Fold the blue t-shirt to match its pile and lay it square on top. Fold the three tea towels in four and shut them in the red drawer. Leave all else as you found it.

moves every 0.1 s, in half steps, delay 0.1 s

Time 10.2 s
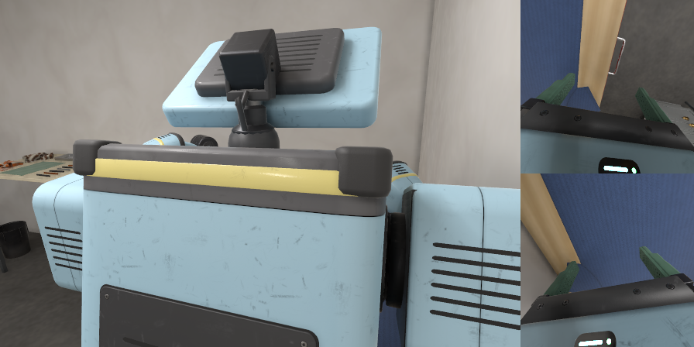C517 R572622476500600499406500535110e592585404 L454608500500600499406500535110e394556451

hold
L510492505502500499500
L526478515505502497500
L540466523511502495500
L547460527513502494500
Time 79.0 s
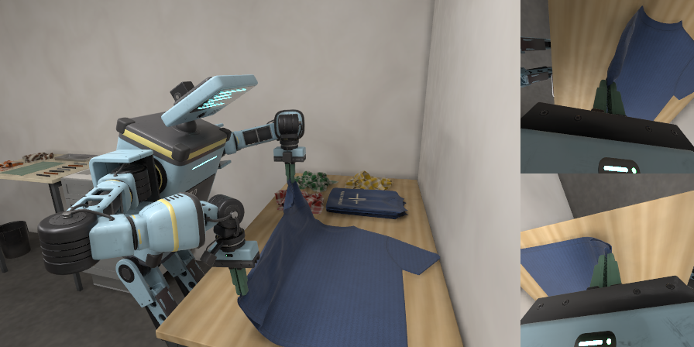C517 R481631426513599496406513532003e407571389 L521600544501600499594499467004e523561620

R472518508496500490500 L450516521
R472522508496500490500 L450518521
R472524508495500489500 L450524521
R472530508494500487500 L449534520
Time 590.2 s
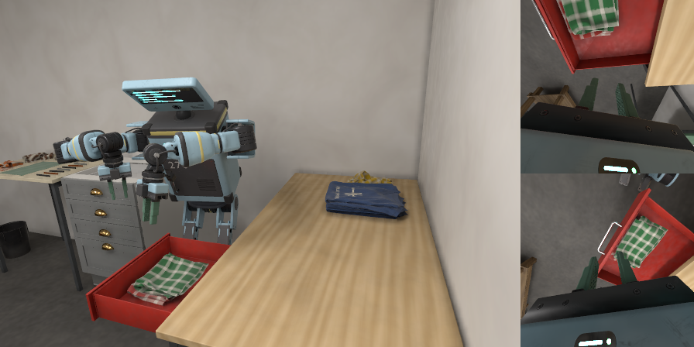C517 R361609546500600500592500540033e296568582 L408611492485597480578499437033e484555543

B504501542
B504502547
B505502551
B506502554
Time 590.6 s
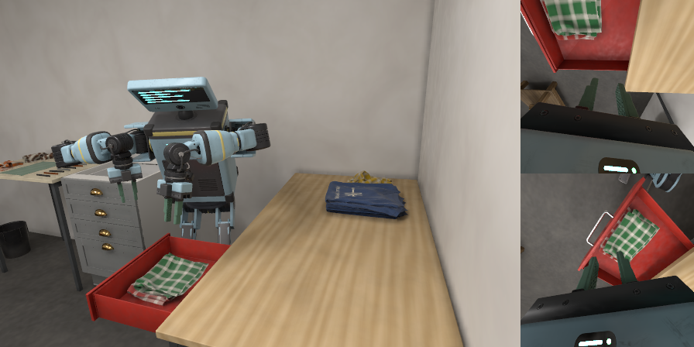C517 R375609537500600500585500552033e307568564 L429611490487597478585499448033e499555552

B506502559
B506503563
B506503566
B507503569
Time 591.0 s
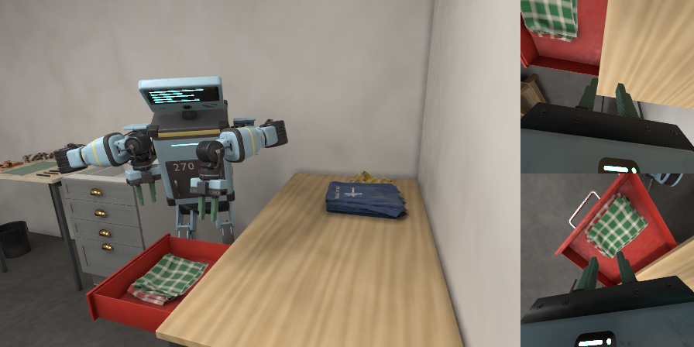C517 R394609530500600500576500565033e320568547 L455611492491597477593499462033e512555562

B507503572
B507503575
B507503578
B508503580
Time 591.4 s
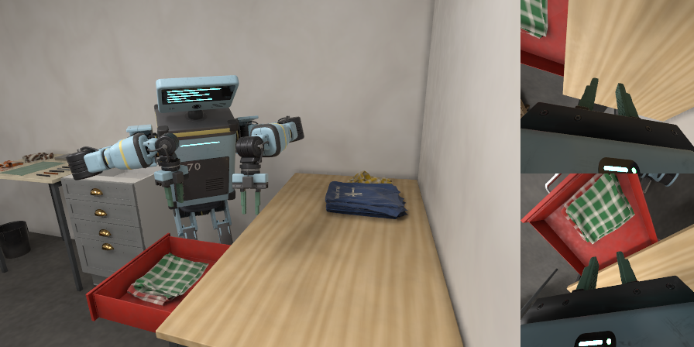C517 R425609525500600500557500582033e353568520 L494611503497597475599500487033e533555589

B508503581
B508503582
B508503583
B508504584
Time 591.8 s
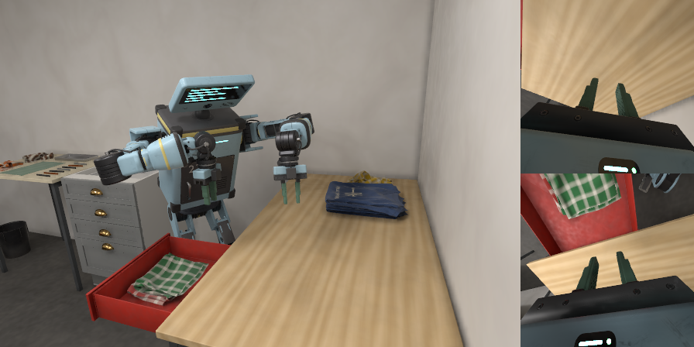C517 R457609528500600500534500594033e389568505 L529611524503597475599500512033e545555617

B508504584
B508503583
B508503583
B508504583
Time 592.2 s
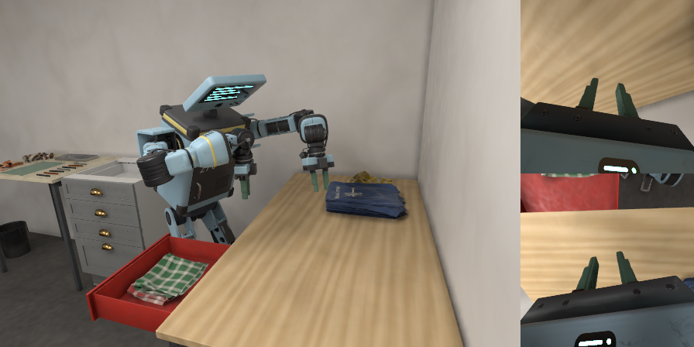C517 R488609539500600500509500600033e428568500 L558611554510597477593500537033e550555648

B508504582
B508503580
B507503578
B507503576
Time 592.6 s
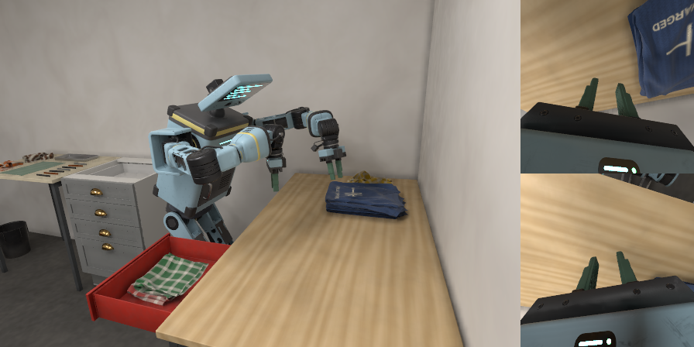C517 R511609555500600500487500599033e456568502 L576611585514597480582500557033e548555671

B507503573
B507503570
B507503567
B506502564
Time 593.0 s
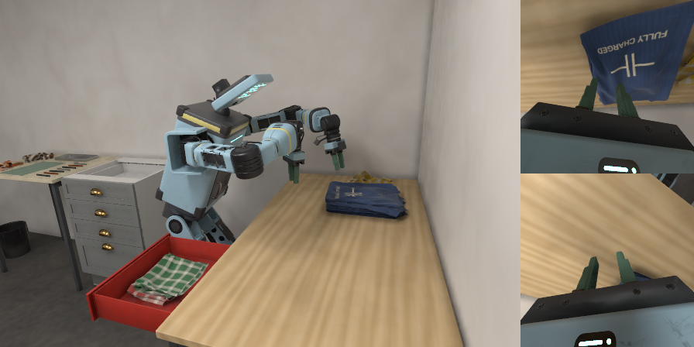C517 R532609578500600500462500593033e496568515 L588611624519597484565500576033e538555703

B506502561
B505502557
B505502552
B505502547
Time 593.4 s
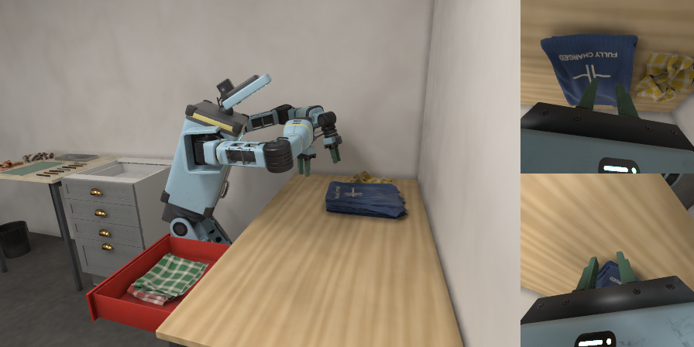C517 R544609598500600500446500584033e519568529 L590611654522597488550500586033e527555722

B504502543
B504501539
B503501534
B503501528
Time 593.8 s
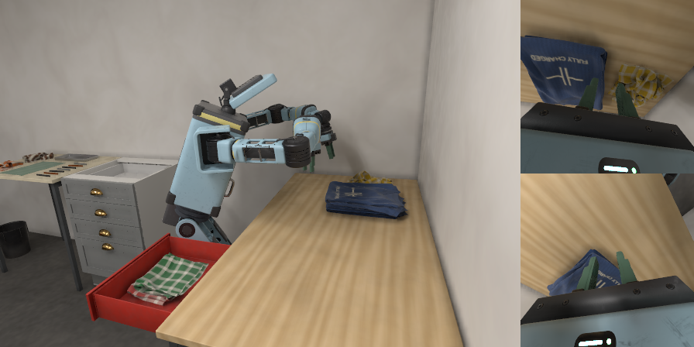C517 R549609614500600500435500576033e533568541 L588611674523597491539500592033e517555733

B502501523
B502501518
B501500512
B501500507
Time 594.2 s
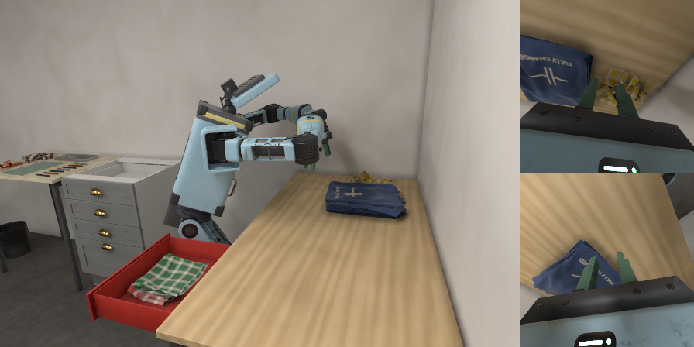C517 R552609622500600500431500572033e539568547 L586611685524597492532500595033e512555738

hold
hold
L520528497499502498500
L538554493499504494500
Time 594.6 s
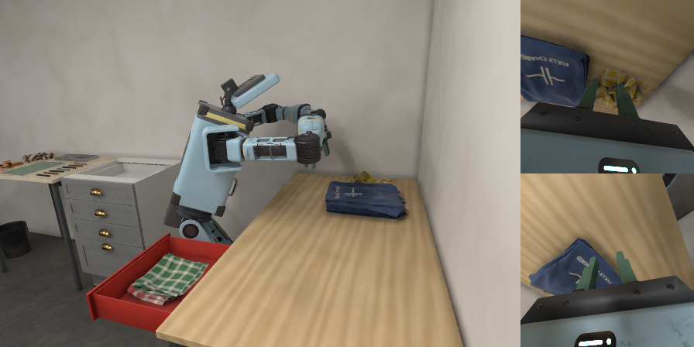C517 R552609623500600500430500571033e540568548 L587612686524597492532500595033e513557737

L544562492498504492500
L542556493
L538554493497502495500
L534552494499502494500
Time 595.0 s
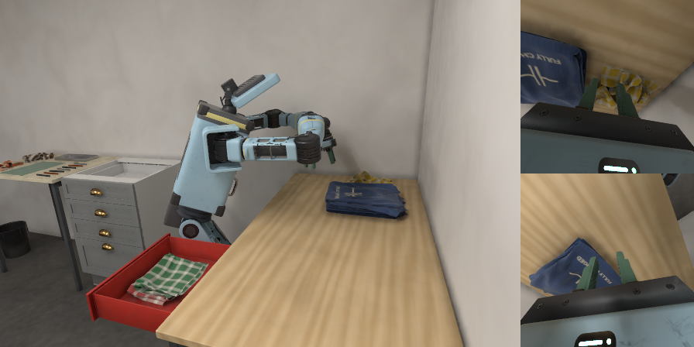C517 R552609623500600500430500571033e540568548 L595624684527596490534500594033e516564733

L532550495499502494500
L529546494e510526470
L527542495e508522467
L525540494500500496500
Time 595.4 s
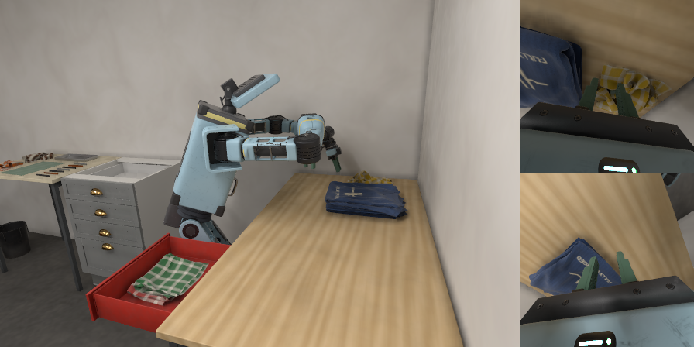C517 R552609623500600500430500571033e540568548 L603636683530595488535500594033e519573724

L522540494
L523538495
L522536494499500498500
L520534495
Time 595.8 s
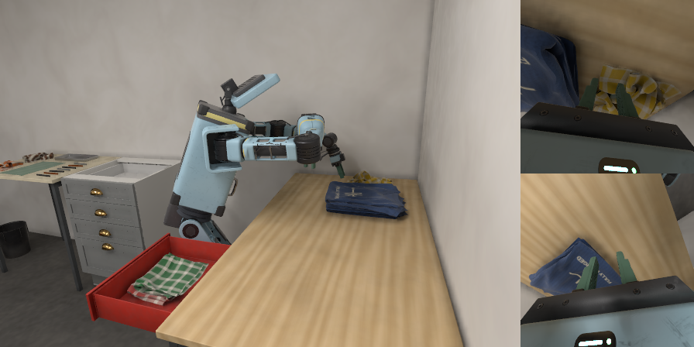C517 R552609623500600500430500571033e540568548 L607644682532594488535500594033e520578719

L517532497
L512526497
L508516498
hold
